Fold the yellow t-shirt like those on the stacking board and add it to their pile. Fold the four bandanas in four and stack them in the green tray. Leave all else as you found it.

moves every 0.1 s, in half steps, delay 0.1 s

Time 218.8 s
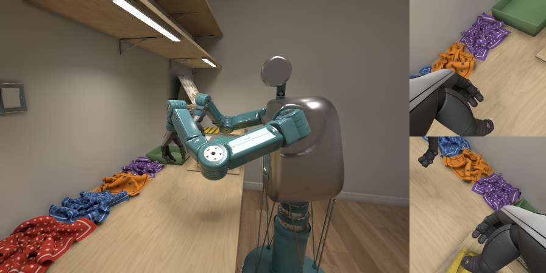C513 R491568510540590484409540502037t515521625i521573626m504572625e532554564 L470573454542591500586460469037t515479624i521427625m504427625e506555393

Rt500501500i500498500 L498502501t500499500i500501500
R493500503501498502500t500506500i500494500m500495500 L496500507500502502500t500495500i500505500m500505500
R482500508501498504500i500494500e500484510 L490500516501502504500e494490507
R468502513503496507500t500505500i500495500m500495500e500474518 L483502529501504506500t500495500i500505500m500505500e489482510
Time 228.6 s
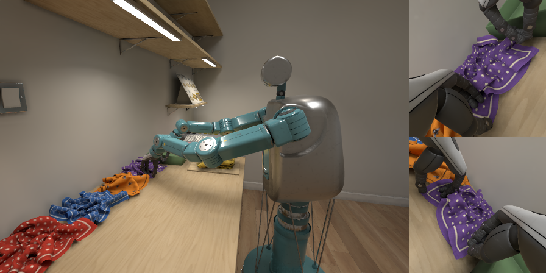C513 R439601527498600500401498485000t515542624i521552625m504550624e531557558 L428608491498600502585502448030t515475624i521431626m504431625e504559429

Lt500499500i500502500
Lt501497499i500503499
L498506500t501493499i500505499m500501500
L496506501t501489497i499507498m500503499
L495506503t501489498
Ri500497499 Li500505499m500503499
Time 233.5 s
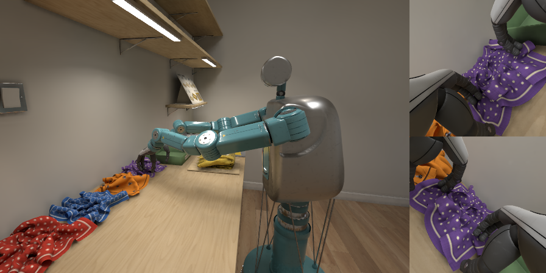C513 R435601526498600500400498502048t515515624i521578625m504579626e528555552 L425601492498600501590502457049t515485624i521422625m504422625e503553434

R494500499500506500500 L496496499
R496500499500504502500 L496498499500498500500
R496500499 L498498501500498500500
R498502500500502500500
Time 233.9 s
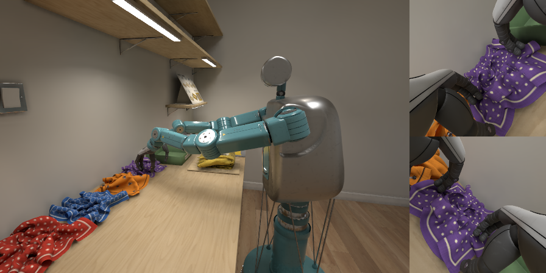C513 R433600526497600500400497506048t515515624i521578625m504579626e528554550 L424601491498600501591502460049t515485624i521422625m504422625e503552435

L500500500
hold
hold
hold
R501504502t500502500i500499500m500499500 L500504500t500499500i500501500m500501500
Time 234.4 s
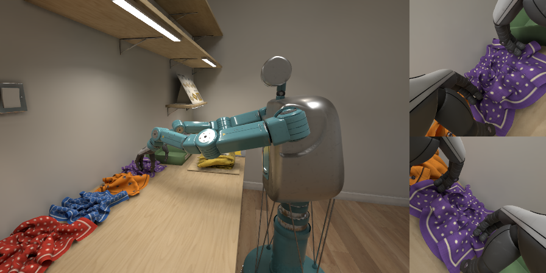C513 R433601526498600500400498507048t515515624i521578625m504579626e527554549 L424601491498600501592502460049t515485624i521422625m504422625e503552436

R501508502t501507499i500496499m500498499 L500508500500498500500
R502516500t500502500i500499500m500499500 L500516500
R502520499t500506500i500496500m500498500 L500520498500496500500
R502522499t500498500i500500501 L501524496
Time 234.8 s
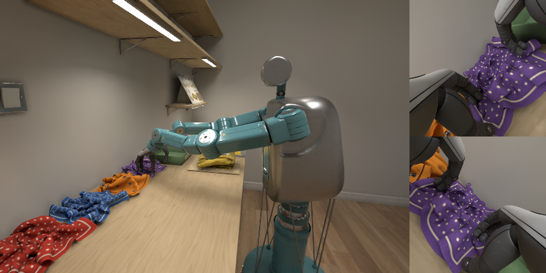C513 R434603526498600500400498507043t515519624i521576625m504577625e528555549 L424603491498600501592502461047t515484624i521422625m504422625e504553436

R502520500t500498500m500499500 L500522498500496502500
R502518500i500501500 L500518498
R502512500 L500512500
R502506500 L498506500
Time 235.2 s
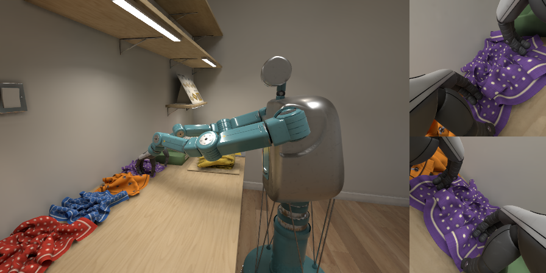C513 R434607526498600500400498507043t515518624i521576626m504576625e528557549 L424607491497600501593503463047t515484624i521422625m504423625e504555436

hold
L500500500
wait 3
R500502500
R500504500 L500504500
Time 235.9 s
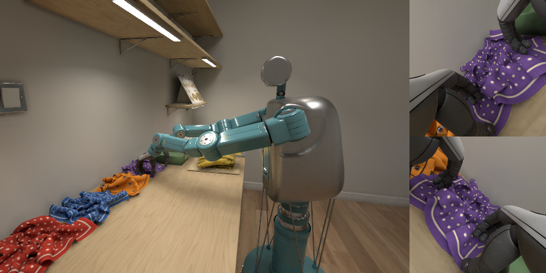C513 R434607526498600500400498506043t515518624i521576625m504576625e529557549 L424608491497600501593503463047t515484624i521422625m504423625e504555437

R500506500 L500506500
R500506500 L500506500
R500506500 L500506500t501499500
hold
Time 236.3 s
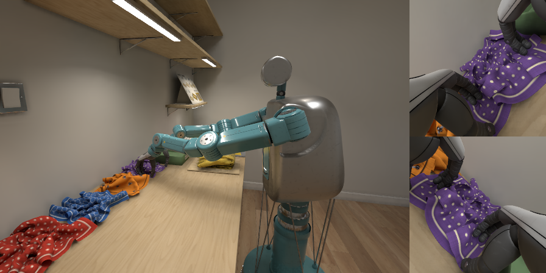C513 R434608526497600500400497506043t515518624i521576625m504576625e529557549 L424608491497600501593503463047t515484624i521422625m504423625e505555437

R500506500t500502500i500498500m500499500 L500508500t501498500i500501500
R502508500t501507499i500495499m500498499 L502506499t501493500i500504500m500502500
R504508501t501512498i500492498m500496499 Lt501488498i500507499m500504499
R504506501t501514498i500492499m500496499 L502506499t501486498i500508499m500505499
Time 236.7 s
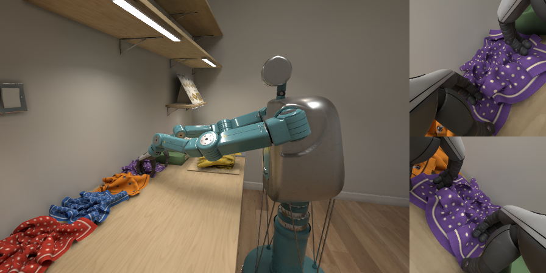C513 R435608526497600500400497506039t515520624i521573625m504575625e529557549 L424608491497600500593503463043t515481624i521425625m504423625e505555437

R504506501i500494499m500496499 L504506499t501488498i500508499m500506499
R504506501t501507499i500495500m500496500 L505506497
R506504501t500505499i500496499m500496500 L505504497t500494499i500505499m500505499
R506506499m500496500 L504504499i500505500m500504500
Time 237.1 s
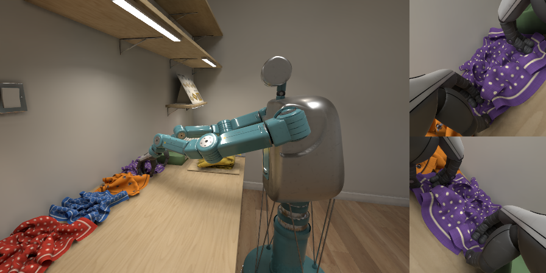C513 R435608526497600500400497506020t516533622i521565624m504570624e529558550 L425608490497600501593503463022t516468622i521433624m504430624e505556435

Rt500504500i500497500m500496500 L504506499t500496500m500504500
R504506499t500503500i500497500 L503506497t500496500i500504500m500503500
R506506499t500503500i500497500m500497501 L503506497t500496500i500504500m500504500
R506508501t500503499i500497499m500497500 L505506497t500496499i500504499m500504500
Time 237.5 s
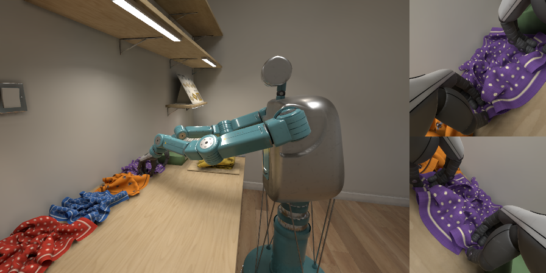C513 R436609526497600500400497506011t516537622i521561624m504566623e530559551 L426608490497600501593503463013t516464622i521438624m504434624e505558434

R506508501t500503499i500497499m500497500 L505508497t500496499i500504499m500504500
R506508501500500498500i500497500 L505508497t500496499i500504499m500504500
R508508500t500502500m500498501 L509508496
R515508499 L514508493
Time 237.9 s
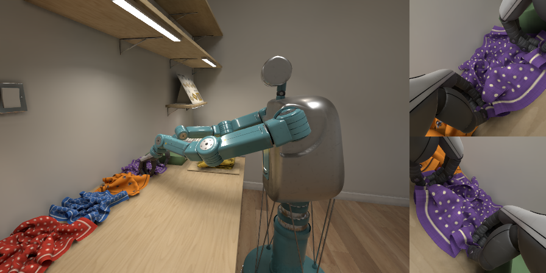C513 R437609526497600500400497506005t516540621i521558623m504563623e530560552 L426609490497600501593503463004t516460621i521442623m504439624e505558432

R515508499t500502500i500498500m500498501 L514508493t500497500i499502500m500502500
Rt500502500
Rt500502500i500498500m500498501 Li500502500
Rt500503500i500498500 Lt501497499i500503499m500502500
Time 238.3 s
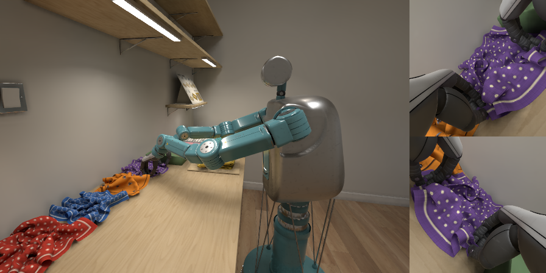C513 R439609526497600500400497506002t516541621i521556623m504560623e532561554 L428609489496600501593504463002t516458621i520443623m504441624e505561429

Ri500497499 Li500504499
Rt500504499i500496499m500498500 Lm500502500
Lt500497499m500502500
Rm500498500 Lt500496499
Rt500504499
hold
Ri499496499 Li500504499m500501500
R502506500t500505498m500498500 L502504499
R504500499 L503500497t501496499
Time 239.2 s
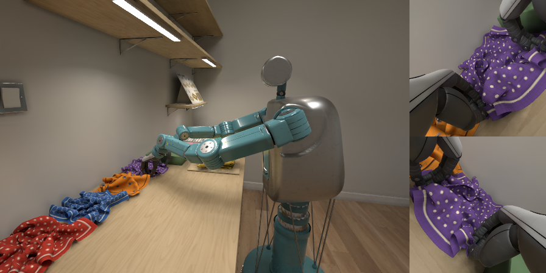C513 R439608526497600500400497506000t516542622i521556624m504558623e532561554 L428609489497600501593503463000t516458622i521444624m504443624e505560429

R506492499i500495498 L505490497t501495499i500505499m500501500
R508482500 L507482497
R508474500 L508476500m500502500
R507474497 L508474500t500494498i499506499
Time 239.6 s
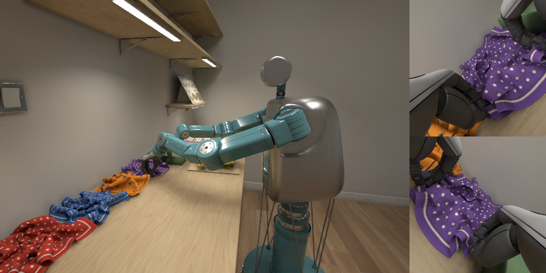C513 R441606526498600500400498506000t516542622i521556624m504557624e532561556 L430606489497600500593503463000t516458622i521444624m504444624e505561427

R507476497 L506474499i499506498m500502499
R507476497 L507476497t500493498
R506476499 L507476497i500506498m500502500
R506476499 L506476499
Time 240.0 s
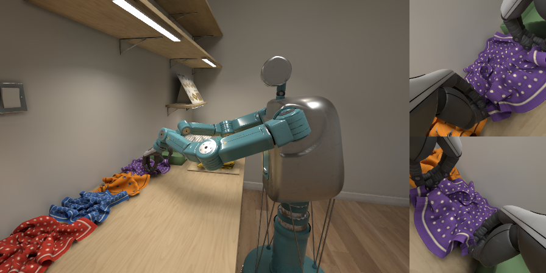C513 R442601526498600500400498506000t516542622i521556624m504557624e532560558 L431601488497600501593503463000t516458623i521444625m504445623e504560425

R504480499 L504482499t501493497m500502500
R502486499 L504488499t501492497i499507497m500502499
L502494499
hold
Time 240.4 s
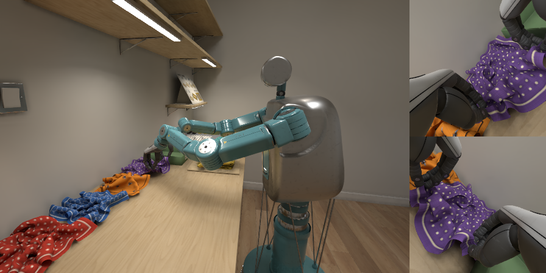C513 R443597525498600500400498506000t516542622i521556624m504557624e532559559 L432597488497600500593503463000t516458623i521444625m504447624e504559424

R500500500
hold
hold
hold
R504494499501500502500 L502492499502500500500
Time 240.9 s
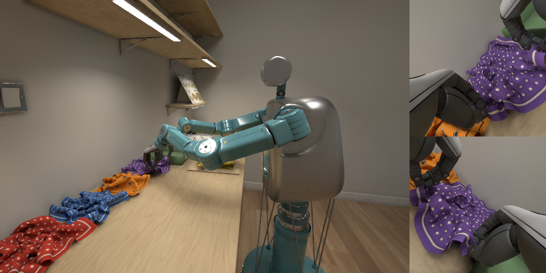C513 R443597525498600500400498506000t516542622i521556624m504557624e532559559 L432597488497600500593503463000t515458623i520444625m504447624e504559424

R506484499 L507484496501500502500
R511470498501502504500 L513472491501502504500
R515460499501504506500 L515462487503504507500
R521450499502504509500 L520450484502504509500
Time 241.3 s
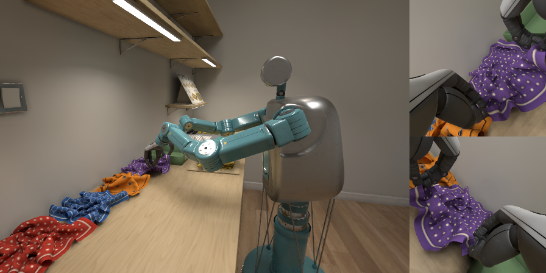C513 R444593525495600501400495507000t516542622i521556624m504557624e533559560 L434593487495600502592505462000t515458623i520444625m504447624e503559421

R525442498504504511500 L525442483502504509500i500508498
R528436496504506511500e505486524 L526438484504506509500
R530438495502506511500e503484521 L525438483504506511500e497486462
R532440495502506511500 L525440483502506511500
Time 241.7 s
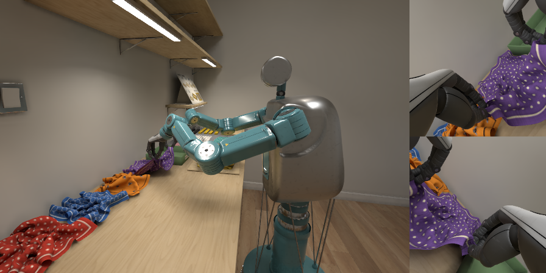C513 R449580525487599503401487511000t516542622i521556624m504557624e534557565 L439581484488599504590513459000t515458623i521445625m504447624e503559413

R534440494504506511500 L522440485502506511500
R534440494504510509500 L522440487504508509500
R537442492504512507500 L520442486504512507500
R539444491503516505500 L520442486505516505500
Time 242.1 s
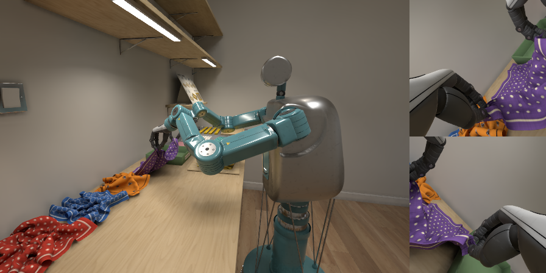C513 R456568524480598506404479516000t516542622i521556624m504557624e534555568 L443568481480598507587521455000t516458623i521445625m504447624e503556407

R540444489503518505500 L519444488503518505500m500502500
R540446489505518505500 L519446488503518505500
R542446487505518503500 L519446490503520505500
R544448486503520503500e482466481 L519448490505520505500t501491497
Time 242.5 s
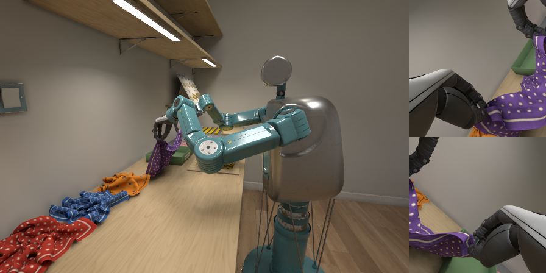C513 R465556522477597512407474527000t516542622i521556624m504557624e532551566 L447556478478597512579525445000t516458623i521445625m504447624e503553402

R544448486503520505500e484426500 L519448490505518505500i499508497
R545450484505518505500e491374520 L517450490503518505500
R546450486505518503500e503344523 L518450494503518503500
R550452489503518503500e513348507 L518454494503518503500
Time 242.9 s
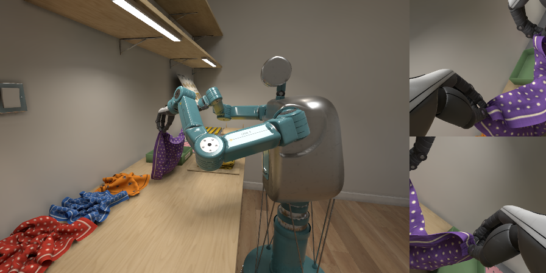C513 R474546519475595518413470538000t516542622i521556624m504557624e529535566 L451546477476595518570530435000t515458623i521444625m504447624e503549398

R550454487501518502500e519362488 L516454494505518505500
R551454485501520502500e524376477 L516456494505518505500e499492494
R551454483503518505500e528386468 L515456495503518505500e498480489
R554458482503518505500e534396463 L515458495503518503500
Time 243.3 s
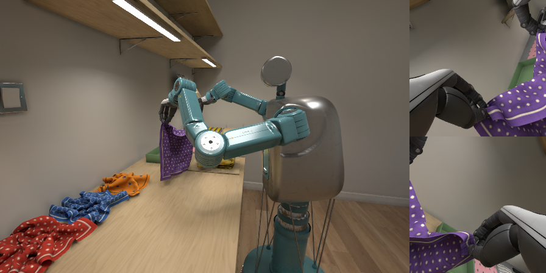C513 R485536516475594523420466549000t516542622i521556624m504557624e533506565 L454536476476594524560534428000t515458623i521444625m504447624e502546396

R553458484503518503500e537406457 L515458495503518503500
R554460482503518503500e539416456 L515462497503518505500
R554462480503518503500e541424450 L513464499503518505500
R556464480503518503500e546428451 L512464501505516505500
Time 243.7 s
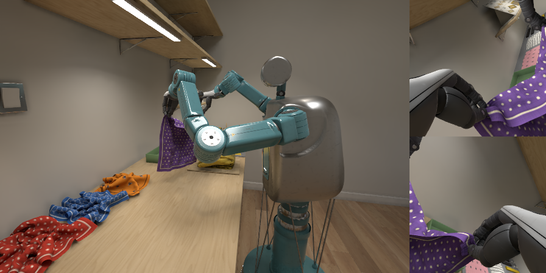C513 R496528513475592529428462558000t516542622i521556624m504557624e540486556 L457528475476593529549537421000t515458623i521444625m504447624e502542394

R556464480503516505500e548436454 L512464501505516505500
R551470483503514503500e545448459 L510470500503514503500
R543476485501512502500e539460464 L508476500501512502500
R531484489501510502500e529472472 L506484501501510502500
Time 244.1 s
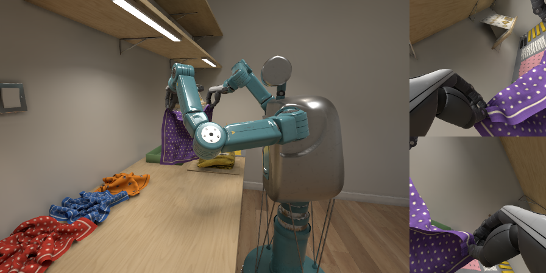C513 R507521510476591534436459565000t516542622i521556624m504557624e550473547 L460521475477591534539541418000t515457623i521444625m504447624e501539395

R520488492e521482482 L504490501
R511494496500504498500
L500498500500502500500
R500500500500500500500
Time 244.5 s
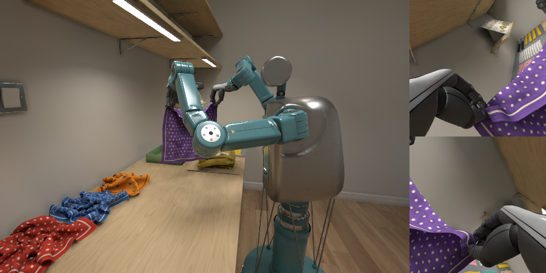C513 R511519508477591535439458567000t516542622i521556624m504557624e554469543 L461519475477591536535542416000t516457623i521444625m504447624e501538396

hold
hold
hold
B500501500
